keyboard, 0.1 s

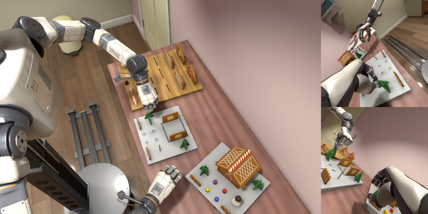R -33 959 361, 38 74 56, 43 -67 60, 30, tips 15 24 124, 21 69 126, 4 69 125, -12 70 122, -27 72 109. L -130 951 675, 2 100 -3, -36 4 93, 0, tips 15 -40 124, 16 -56 125, 7 -44 67, -10 -41 59, -22 -41 53. Base. Camera 1070, -6 81 59, 100 7 0

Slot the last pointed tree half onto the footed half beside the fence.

L> f3
